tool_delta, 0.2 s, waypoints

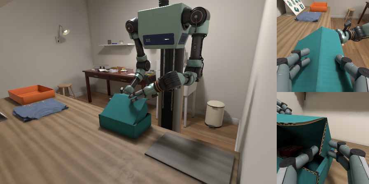R -150 334 849, -20 -9 -98, -96 -18 21, 21, tips 0 -19 145, 12 21 147, -12 18 147. L -22 267 778, -74 49 46, 54 4 84, 57, tips 0 38 146, 12 -37 146, -12 -37 147. Base. Camera 1230, -1 29 96, 100 2 0

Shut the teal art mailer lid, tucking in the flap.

R505495481510502501503t500497500i500500499m500502500 L499500500500500500499i500500500m500500500 B500500500
